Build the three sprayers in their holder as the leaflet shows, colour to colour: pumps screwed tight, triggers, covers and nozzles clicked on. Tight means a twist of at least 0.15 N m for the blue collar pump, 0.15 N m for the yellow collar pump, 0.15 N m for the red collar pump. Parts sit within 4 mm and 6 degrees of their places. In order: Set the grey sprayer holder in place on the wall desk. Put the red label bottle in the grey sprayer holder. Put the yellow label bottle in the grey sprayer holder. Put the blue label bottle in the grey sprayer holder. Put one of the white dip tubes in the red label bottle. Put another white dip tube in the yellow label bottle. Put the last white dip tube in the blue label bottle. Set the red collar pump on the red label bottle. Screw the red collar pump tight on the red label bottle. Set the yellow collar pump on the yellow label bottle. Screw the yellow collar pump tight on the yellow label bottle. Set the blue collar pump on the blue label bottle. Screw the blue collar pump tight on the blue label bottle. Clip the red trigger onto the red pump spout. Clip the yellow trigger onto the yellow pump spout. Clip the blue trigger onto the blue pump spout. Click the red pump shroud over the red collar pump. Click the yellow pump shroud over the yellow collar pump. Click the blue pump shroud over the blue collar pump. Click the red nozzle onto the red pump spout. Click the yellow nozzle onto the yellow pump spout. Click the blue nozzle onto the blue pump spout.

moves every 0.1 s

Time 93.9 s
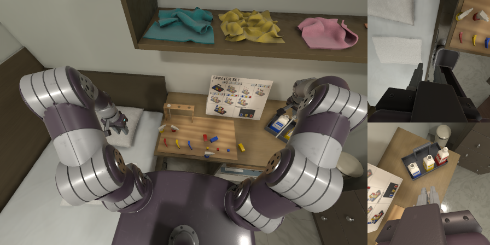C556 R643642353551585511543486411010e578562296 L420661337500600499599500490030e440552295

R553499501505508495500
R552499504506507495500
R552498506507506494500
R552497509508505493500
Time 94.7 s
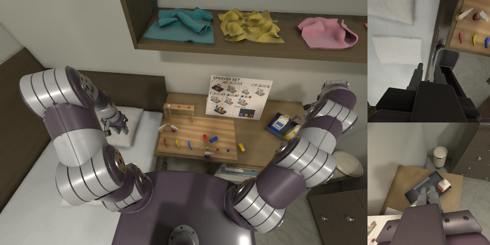C556 R683642361565575516527498404010e599584305 L420661337500600499599500490030e440552295

R509500509503500496500
R502500504
hold
R499500499
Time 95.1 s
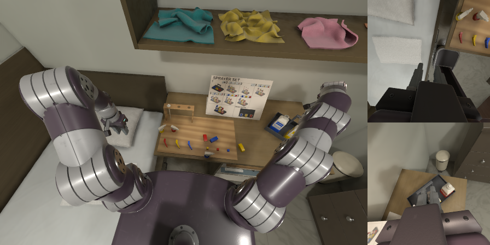C556 R687642365568571519527500404010e600588306 L420661336500600499599500490030e440552295

hold
hold
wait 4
R498498499
hold
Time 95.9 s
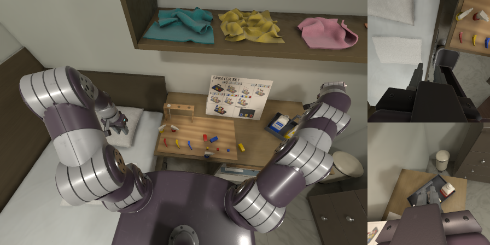C556 R687642365568571519527500404010e600588306 L420661337500600499599500490030e440552295

hold
hold
R498501497500499500500
R497504496
R498507497
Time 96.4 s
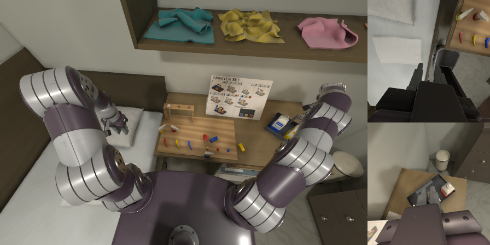C556 R687643364568571520528500404010e600587305 L420661337500600499599500490030e440552295

R499513498
R500523499
R499532499501500499500
R499538499
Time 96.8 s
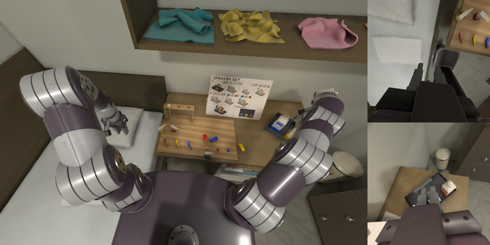C556 R687652364568571519527500404010e601593306 L420661337500600499599500490030e440552295

R499541499
R498542498
R498538499
R499529499
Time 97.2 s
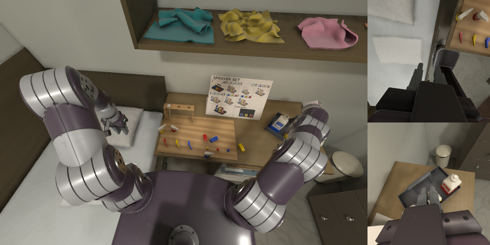C556 R687672364568571520527500404010e602606307 L420661337500600499599500490030e440552295

R499519499
R499510499
R499504499
hold
